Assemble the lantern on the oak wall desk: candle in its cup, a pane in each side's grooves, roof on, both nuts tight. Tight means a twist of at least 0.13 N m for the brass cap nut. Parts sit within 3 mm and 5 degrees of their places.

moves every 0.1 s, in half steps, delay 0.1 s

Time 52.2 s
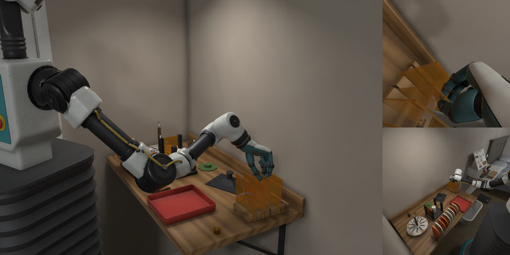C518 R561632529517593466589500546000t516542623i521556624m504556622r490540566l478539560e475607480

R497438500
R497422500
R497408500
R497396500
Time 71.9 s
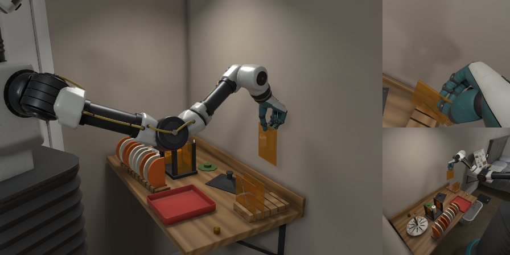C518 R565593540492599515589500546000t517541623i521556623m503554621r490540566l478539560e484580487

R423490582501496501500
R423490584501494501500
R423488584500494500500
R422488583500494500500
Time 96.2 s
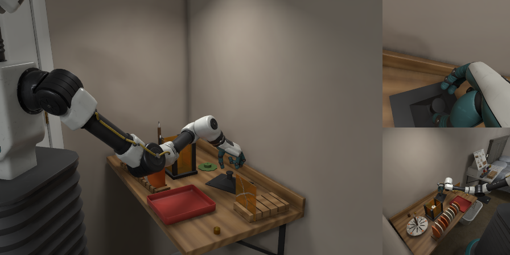C518 R539647581497598520599500513043t515518625i523576626m506576625r490540566l478539560e465608505

hold
R497510500
R499524499
R499532499
R499530499
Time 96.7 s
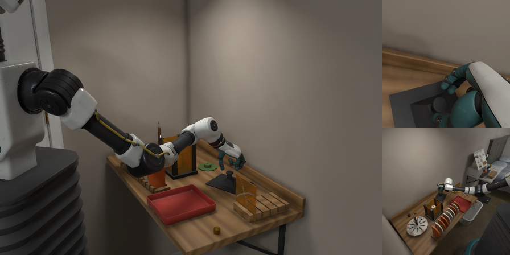C518 R539649581497598520599500513043t515518625i523576626m506576625r490540566l478539560e464608506

R496526498
R496516498501500499500
R497508497
hold
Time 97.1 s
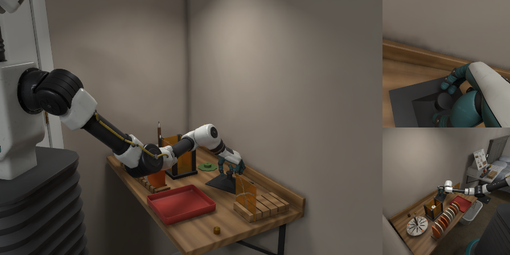C518 R539656581498598520599500513043t515518625i523576626m506576625r490540566l478539560e463609506

hold
hold
Rt502515500i498494500m498494501
Rt502518499i499488498m498489497
Rt502518498i499488498m498489496
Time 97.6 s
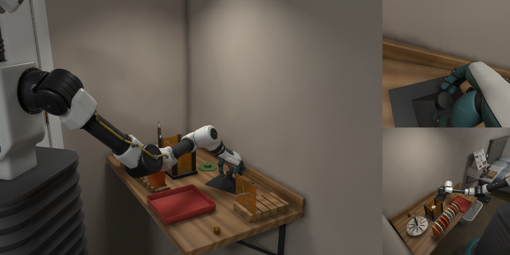C518 R540656581498598521599499513040t515520625i523575626m505575625r490540566l478539560e462609506

Rt502519496i500488497m500489496
Rt502522494i499489497m500491497
Rt501522493m501491497
Rt500522493i499489497m501490496
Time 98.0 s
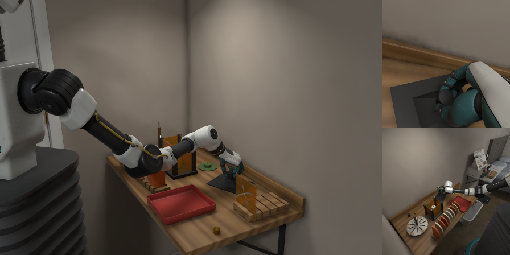C518 R540656581498598521599500513015t517535624i523566625m504564622r490540566l478539560e462609506

hold
Rt498523492
hold
hold
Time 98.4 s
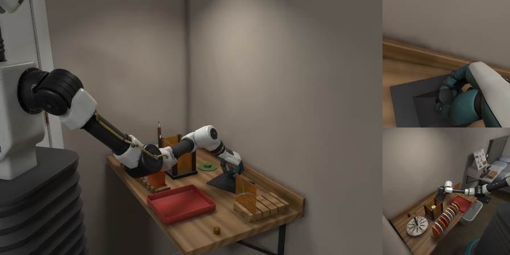C518 R540656581498598521599499513015t517536625i523567625m504564622r490540566l478539560e462609506

hold
R497478500
R497456500
R499434499
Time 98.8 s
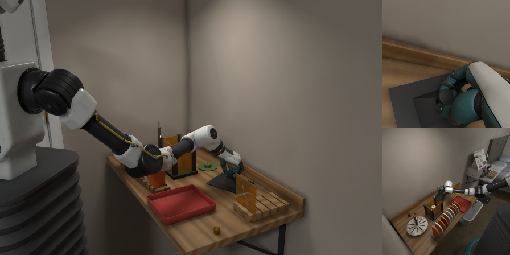C518 R539654582498598521599499513014t514536625i523567625m504565623r490540566l478539560e463609506

R497420497
R496408498500502500500
R490404504500504500500
R478400512499506501500
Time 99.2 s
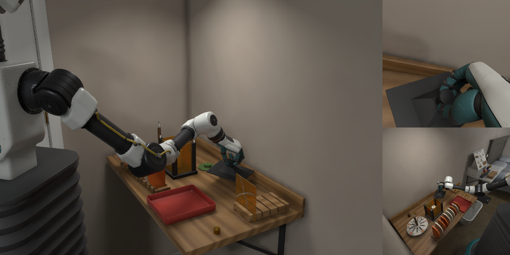C518 R539640581498598521599499512014t514537625i523567625m504565623r490540566l478539560e466607505

R461398520497508500500
R444402531497512500500
R430414539496516498500
R417428546494518500500
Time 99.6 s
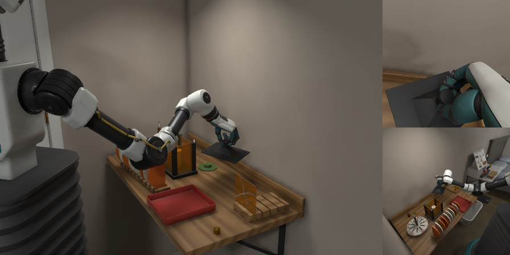C518 R533621586499598520600500506014t514537625i523567625m504565623r490540566l478539560e465604512

R410442550494520500500
R404454556494522500500
R402464557494522500500
R401472556496518501500
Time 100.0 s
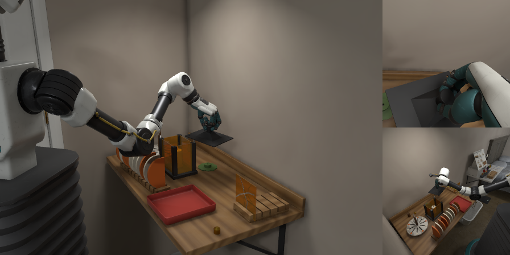C518 R515609596502599516600499491014t514537625i523566625m504565623r490540566l478539560e451601530

R401478556496516501500
R397488557496514501500
R401498556497512500500
R420516543499508501500
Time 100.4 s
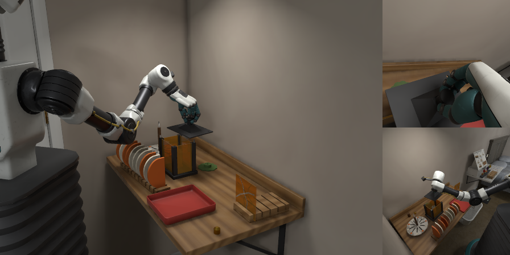C518 R492605609504599512598499478014t513537625i523567625m504565623r490540566l478539560e432593546

R446528530500504500500
R471532513500502500500
R489526503
R497514497
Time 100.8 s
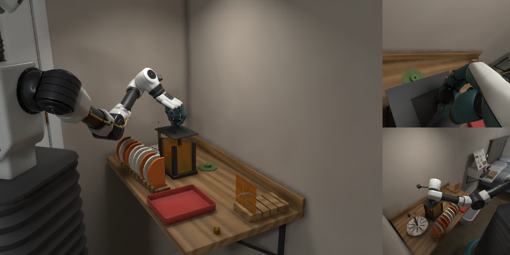C518 R483611615504599511597499475014t513537625i523567625m504565623r490540566l478539560e427593547

hold
hold
R497494500
hold
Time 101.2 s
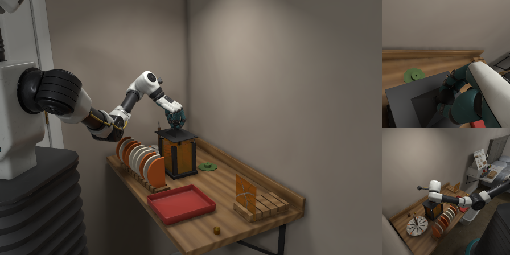C518 R482613615504599511597499475014t513537625i523567625m504565623r490540566l478539560e426594546

hold
R497496497499504499500
R499498499499508499500
R497498500497512497500
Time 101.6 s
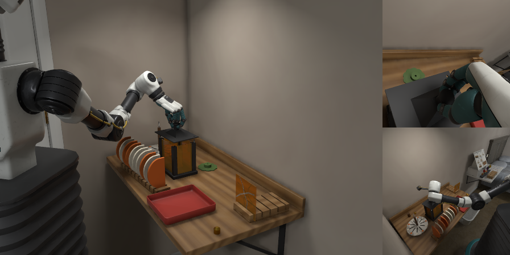C518 R483613615504599511596499472014t513537625i523567625m504565623r490540566l478539560e426593547

R499498499497512494500
R499496499499510496500
R499498499499508499500
hold
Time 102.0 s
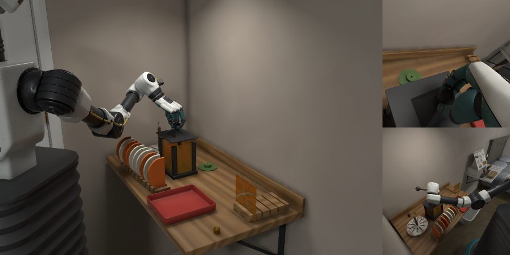C518 R483614615507599509594496466014t513537625i523567625m504565623r490540566l478539560e426592548

R497496497
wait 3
R496498498
R496500498499500499500
R496502498
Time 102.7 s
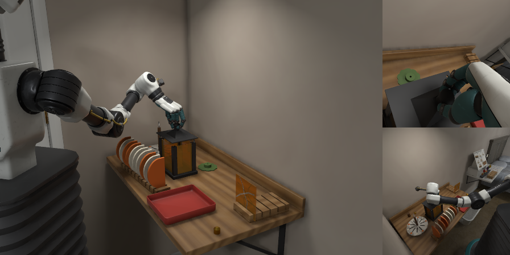C518 R483614615507599508593496465014t513537625i523567625m504565623r490540566l478539560e426591548

R497502500
R499504499
R497504497
R497504497
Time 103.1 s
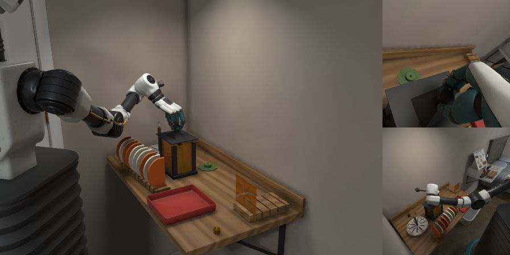C518 R483616615508599508593495465014t513537625i523567625m504565623r490540566l478539560e426591548

R497502497
R497502497
R497504497
R497504500
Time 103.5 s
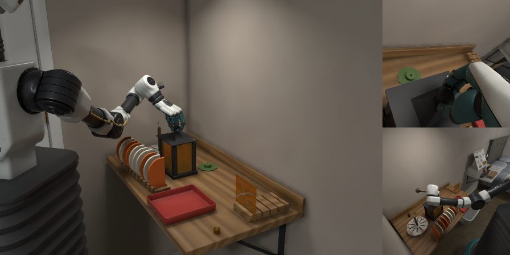C518 R483618615508599508593495465014t513537625i523567625m504565623r490540566l478539560e426592548

R497504500
R497502500
R497502497
hold
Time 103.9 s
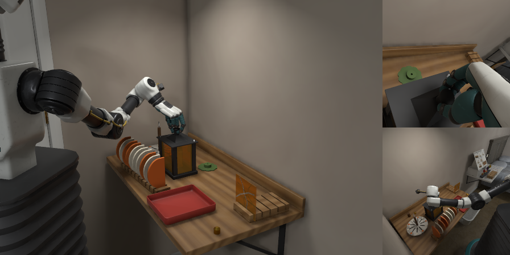C518 R483619615508599508593495465014t513537625i523567625m504565623r490540566l478539560e426592548

hold
R497500497t501511497i499494499m500494498
Rt500499500i500499500m500499500
Rt500498500i500502500m500502500
Rt500496500i500504500m500505500
R497496500t500486499i500510500m500511501
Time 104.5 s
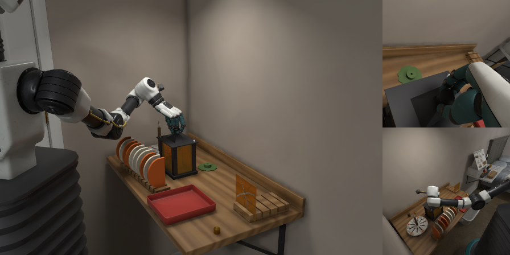C518 R483620615508599508593495465018t513534625i523568625m504566623r490540566l478539560e426593547

Rt501485499m501511502
Rt501490500i500502500m502505502
Ri500496500m502498501
Rt501500500
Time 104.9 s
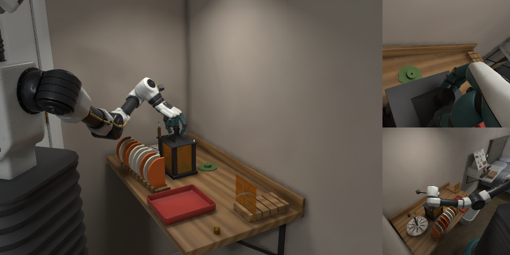C518 R483620615508599508593495465040t514521624i523577625m505576625r490540566l478539560e426592548

hold
hold
hold
R497486497
R497470497
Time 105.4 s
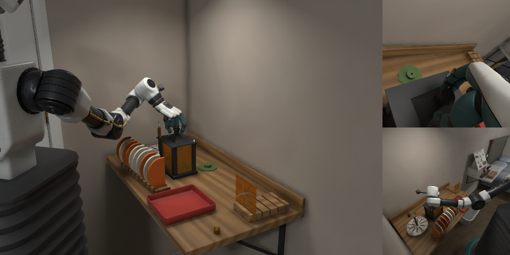C518 R483620615508599508593495465036t515521624i523572625m506572625r490540566l478539560e426592548

R499450499
R497434500
R496434498
R497444497
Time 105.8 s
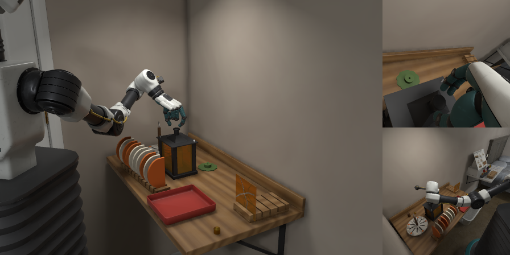C518 R483608615508599508593495465036t515521624i523572625m506572625r490540566l478539560e426588550

R497464497
hold
hold
hold
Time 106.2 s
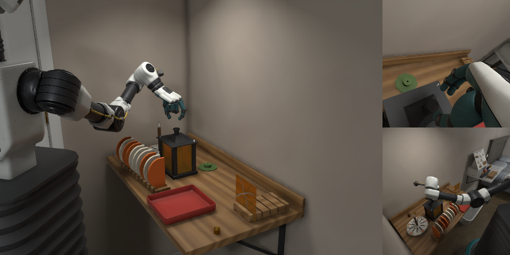C518 R483604615508599508593495465036t515521624i523572625m506572625r490540566l478539560e427586551

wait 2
B504502498
B510504495
B518507490
R497498506 B525511486
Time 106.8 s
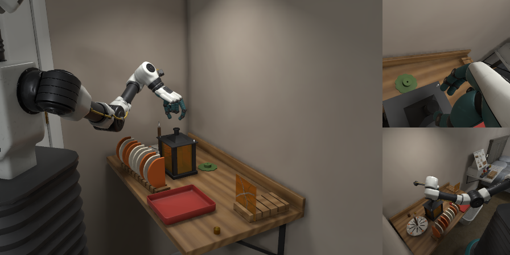C518 R484603616508599508593495464036t515521624i523572625m506572625r490540566l478539560e427586555

B531513484
B536515481
B539516478
B542517477
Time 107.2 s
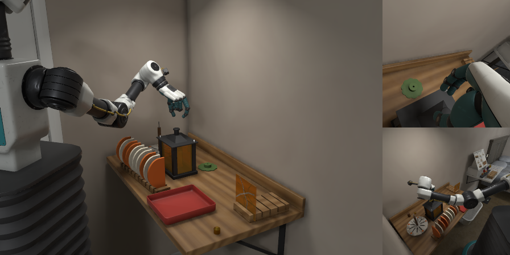C518 R488604625508599507591495460036t515521624i523572625m506572625r490540566l478539560e428586564

B544518477
B544518476
B543518476
B540517478
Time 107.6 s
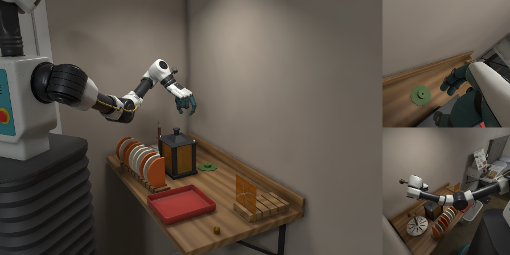C518 R495604636509599507588495453036t515521624i523572625m506572625r490540566l478539560e432586580

B536515481
B531513483
B525510486
B519507490
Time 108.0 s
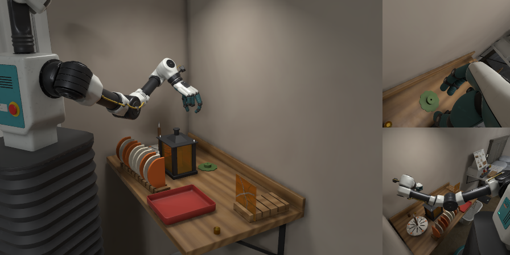C518 R502604646509599506585495448036t515521624i523572625m506572625r490540566l478539560e435587593

B512505494
hold
hold
hold
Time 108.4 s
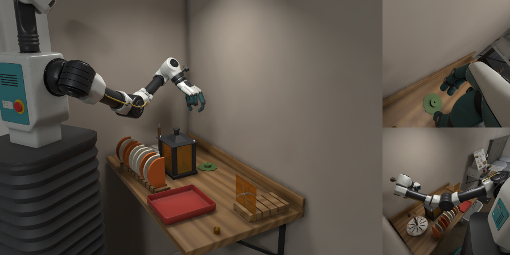C518 R505604649509599506584495446036t515521624i523572625m506572625r490540566l478539560e437587597

hold
hold
hold
hold
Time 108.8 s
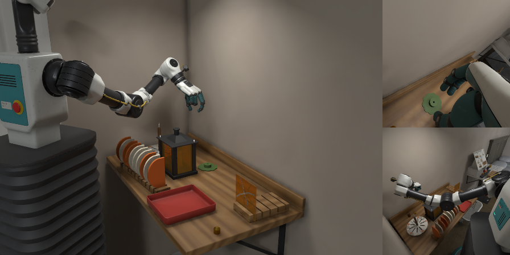C518 R505604648509599506584495446036t515521624i523572625m506572625r490540566l478539560e437586598

hold
hold
hold
R497500500500498500500
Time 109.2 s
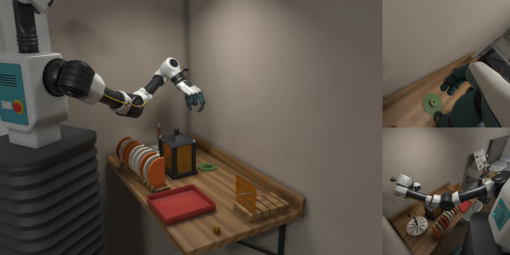C518 R505604648509599506584495446036t515521624i523572625m506572625r490540566l478539560e437586598

R494514508500490500500t500503500i500499500m500499500r500500499
R492530518499478501500t501512498i500495499m500495499r500500498l501500498
R491546525499462501500t500503500i500498500m500499500r500500499l501500500
R491554528499448501500t501512497i499493499m500494499r500500498l500500499
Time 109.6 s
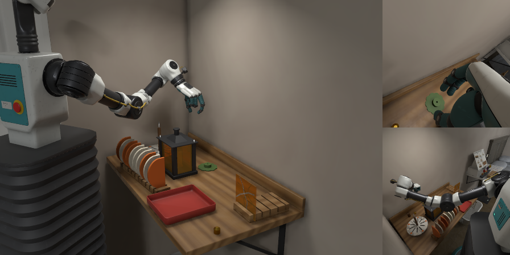C518 R504607650508599506588496453031t515525624i523571625m506571625r490540566l479539559e436588597

R491558525497438503500t500501500i500499500m500499500r500500501l500500501
R491552522497432503500t500496501i500501501m500500501
R494546517499430501500t499492502i501503501
R494544514497428500500
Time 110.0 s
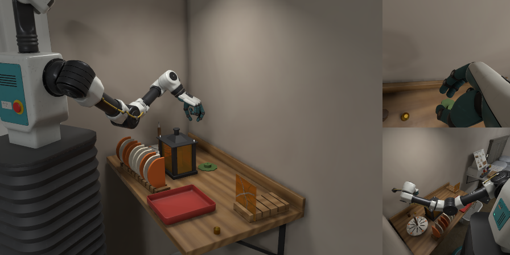C518 R503621657503600506600497499025t515528624i523568625m506568625r490540566l479539559e433600590

R495542513497430500500
R495542513497430500500
R495544513497430500500
R496550510496430498500
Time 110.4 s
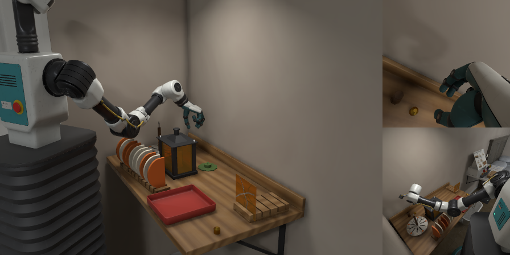C518 R502629659500600504591498542030t515525624i524569625m506569625r490540566l479539559e434605584

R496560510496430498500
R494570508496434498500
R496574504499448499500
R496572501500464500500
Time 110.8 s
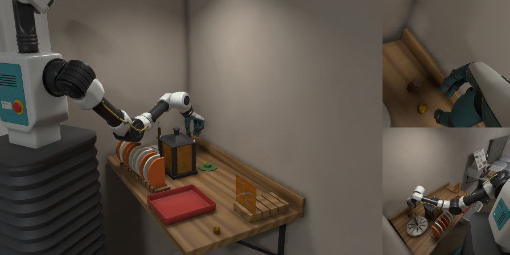C518 R501644662500600500555500583030t515525624i524569625m506569625r490540566l479539559e440607579

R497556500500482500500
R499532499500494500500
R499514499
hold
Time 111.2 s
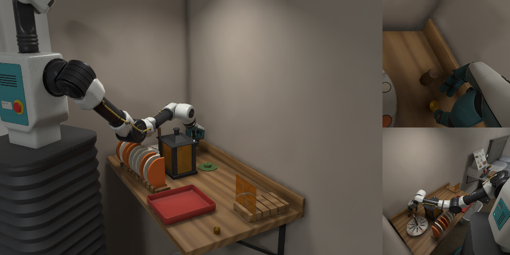C518 R501654662500600500544500590030t515525624i524569625m506569625r490540566l479539559e441607578

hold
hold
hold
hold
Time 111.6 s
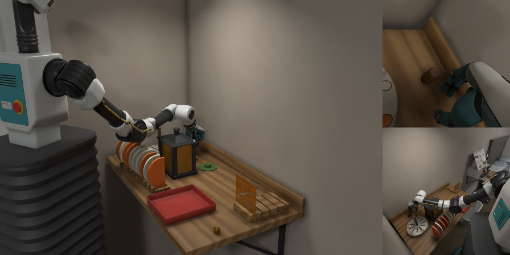C518 R501655662500600500544500590030t515525624i524569625m506569625r490540566l479539559e441607578

hold
R500496489501494501500
R503494477503488503500
R506494469503480506500
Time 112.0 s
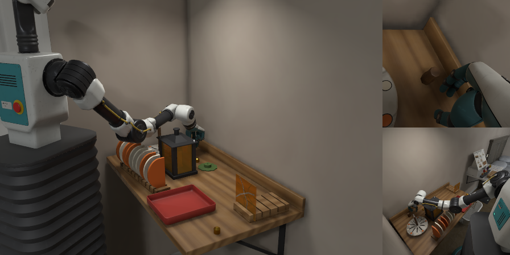C518 R501655661499600500543500590030t515525624i524569625m506569625r490540566l479539559e441607577

R505496468501474507500
R506496469503468509500
R506496472503466509500
R506496472501466510500
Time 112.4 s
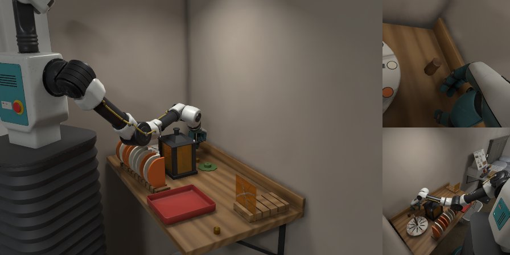C518 R503655655495600501526500596030t515525624i524569625m506569625r490540566l479539559e447608572

R506494472501466510500
R506494472501470510500
R505494470503474509500
R505494473501480507500
